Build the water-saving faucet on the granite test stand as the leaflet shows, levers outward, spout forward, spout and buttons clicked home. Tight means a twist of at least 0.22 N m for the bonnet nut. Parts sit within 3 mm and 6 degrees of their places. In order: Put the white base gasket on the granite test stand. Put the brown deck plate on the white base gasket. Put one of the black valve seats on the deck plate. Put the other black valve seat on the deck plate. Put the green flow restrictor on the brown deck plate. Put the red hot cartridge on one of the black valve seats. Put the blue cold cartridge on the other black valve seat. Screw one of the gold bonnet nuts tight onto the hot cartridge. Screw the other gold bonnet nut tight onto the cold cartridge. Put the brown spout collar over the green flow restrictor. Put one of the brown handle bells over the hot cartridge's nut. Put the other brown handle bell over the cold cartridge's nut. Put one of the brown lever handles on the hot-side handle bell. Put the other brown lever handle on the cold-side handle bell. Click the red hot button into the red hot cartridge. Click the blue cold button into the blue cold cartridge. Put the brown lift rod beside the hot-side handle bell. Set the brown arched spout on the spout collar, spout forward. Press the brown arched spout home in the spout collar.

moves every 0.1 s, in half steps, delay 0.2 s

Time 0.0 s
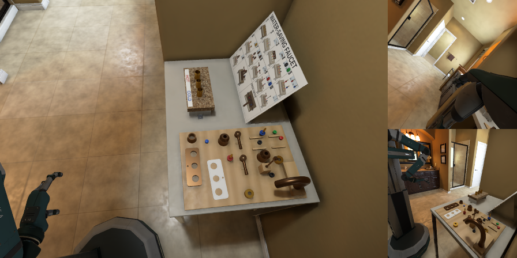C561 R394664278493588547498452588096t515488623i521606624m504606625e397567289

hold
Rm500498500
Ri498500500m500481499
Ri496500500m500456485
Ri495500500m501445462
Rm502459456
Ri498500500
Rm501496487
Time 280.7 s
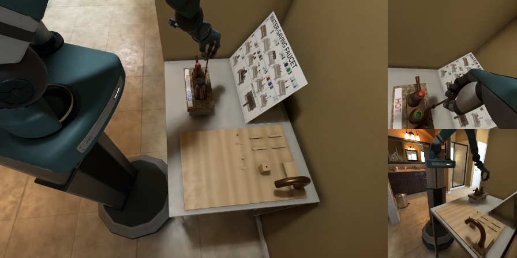C561 R518631400500600500573500568007t515536624i524557625m506558625e470500349

hold
R501506498
R502512496
R502516494500502500500
R502518496
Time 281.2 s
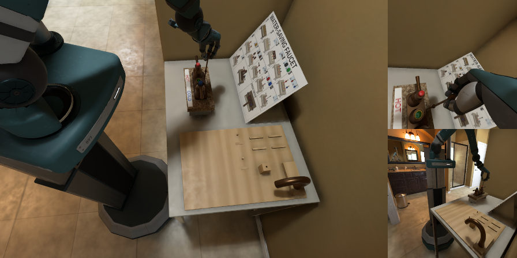C561 R518632400500600500573500568007t515536624i524557625m506558625e470501349

R499520497
R499518497
hold
hold
R500500500
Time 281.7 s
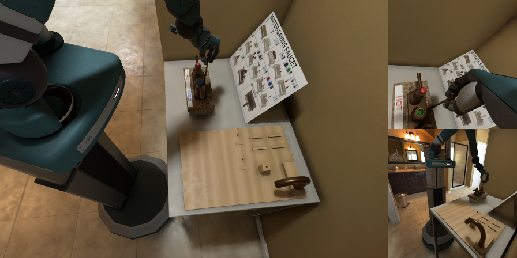C561 R518637399500600500574500568007t515536624i524557625m506558625e472504351

hold
hold
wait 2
R498500499
R496502500
hold
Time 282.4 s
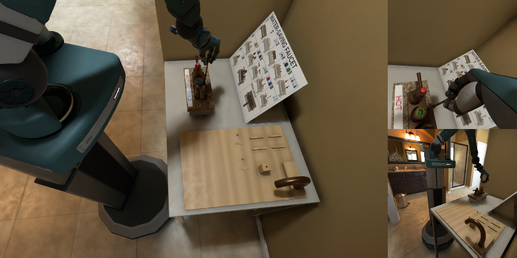C561 R518637399500600500574500568007t515536624i524557625m506558625e472504351

hold
hold
hold
hold
hold
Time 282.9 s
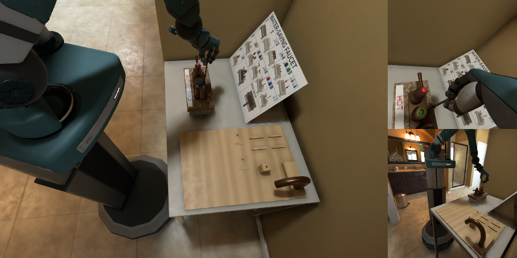C561 R518637399499600500574500568007t515536624i524557625m506558625e472504352

hold
R502498501
hold
R503498499
hold
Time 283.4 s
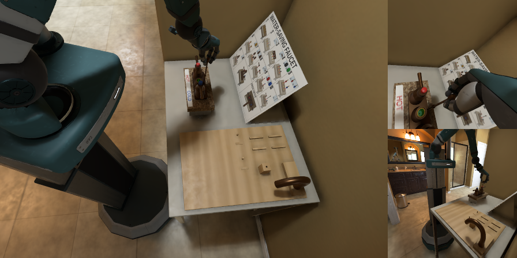C561 R518637399499600500574500568007t515536624i524557625m506558625e472504352

hold
hold
hold
hold
hold
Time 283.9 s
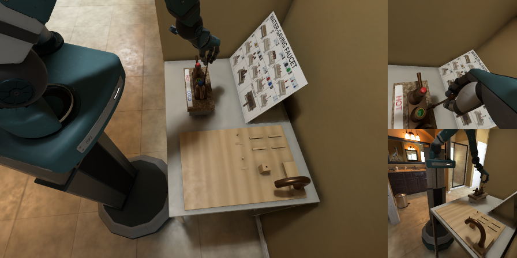C561 R518637399500600500574500568007t515536624i524557625m506558625e472504351

R502500501
R504500502
hold
hold
hold
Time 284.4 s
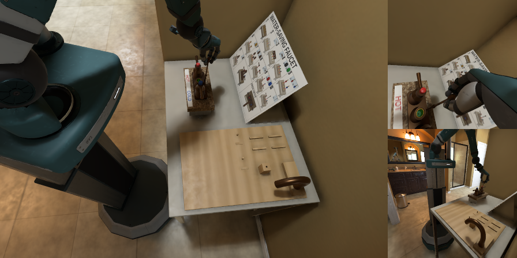C561 R518637399500600500574500568007t515536624i524557625m506558625e473504351

hold
hold
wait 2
R499498497
hold
R499498497
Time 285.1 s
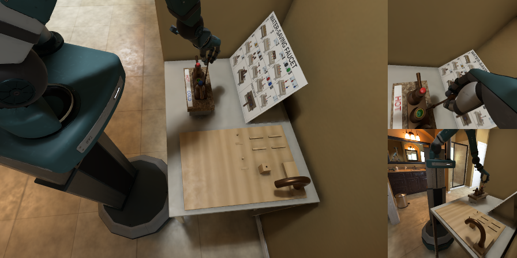C561 R518637399500600500574500568007t515536624i524557625m506558625e473504351

hold
hold
hold
hold
hold
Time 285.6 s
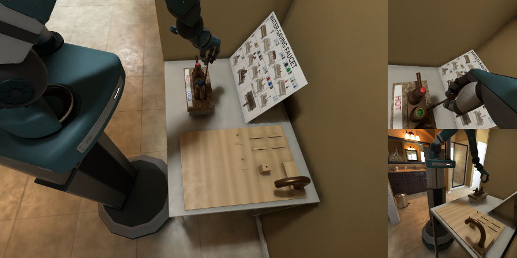C561 R518637399500600500574500568007t515536624i524557625m506558625e472504351

hold
R498504499
R498506499
R498508499
R500510500
R500512500
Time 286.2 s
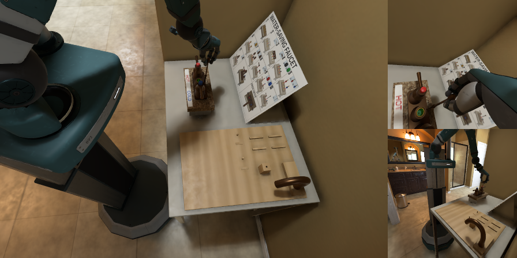C561 R518637399500600500574500568007t515536624i524557625m506558625e473505352

R500510500
R500506500
hold
hold
hold
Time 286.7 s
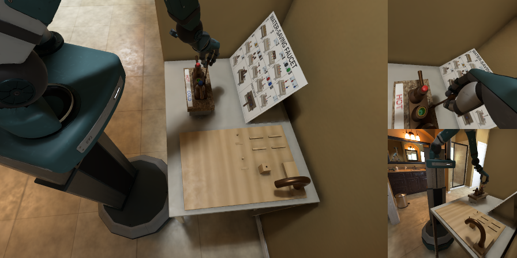C561 R518640399500600500574500568007t515536624i524557625m506558625e474506353

hold
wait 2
R498504499
R496510498
R496518500
R496524500500498500500
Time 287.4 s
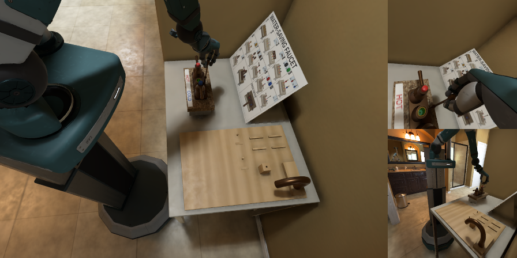C561 R518640399500600500574500568007t515536624i524557625m506558625e474507353

R496532500
R496536500
R496534498
R498528499
R500516500
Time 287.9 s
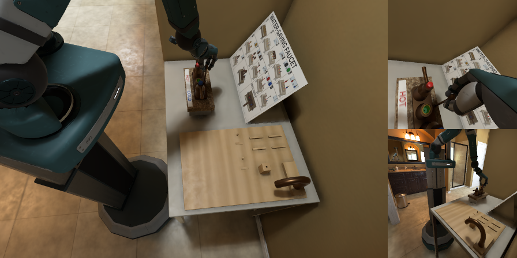C561 R517647399500600500573500568007t515536624i524557625m506558625e476512356

R500506500
hold
hold
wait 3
Rt500487500i500513500m500513500
Rt500481500i500518500m500520500
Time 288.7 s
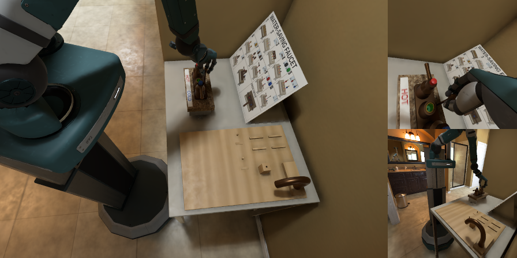C561 R517651399500600500573500568007t515536624i524557625m506558625e478515357

Rt500483500i500518500
hold
hold
hold
hold
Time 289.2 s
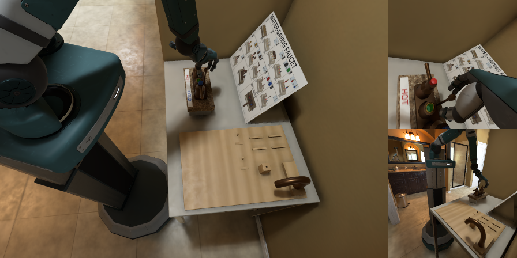C561 R517651399500600500573500568045t515517624i524577625m506578625e478515357

hold
R500486500
R500464500
R506452490501506503500
R518456473501514507500
R529470456502524512500
R538482446503530514500
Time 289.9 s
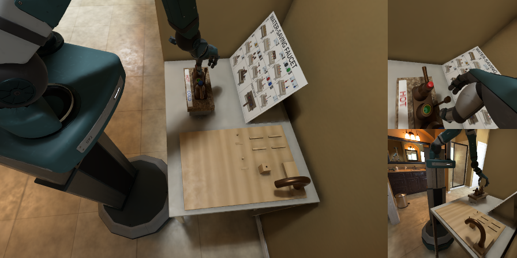C561 R517645399499600501574500567046t515516624i524578625m506578625e476510355

R542492442503532514500
R543496438503534514500
R544498436503534514500
R545500434503536514500
R545500434503536514500
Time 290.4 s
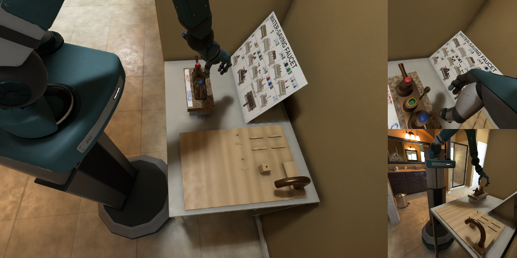C561 R526641386488599505588508546046t515516624i524578625m506578625e479506346

R544500432503536514500
R544500432504536512500
R544502432504536512500
R544502432504536512500
R545500432504536512500
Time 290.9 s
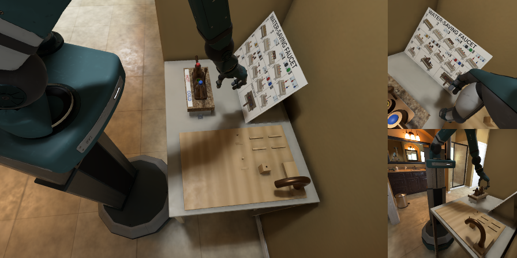C561 R537641368478596514597520513046t515516624i524578625m506578625e485506335

R544500432504536512500
R544500432504536512500
R544500430504536512500
R543502429504538512500
R543502429504538510500
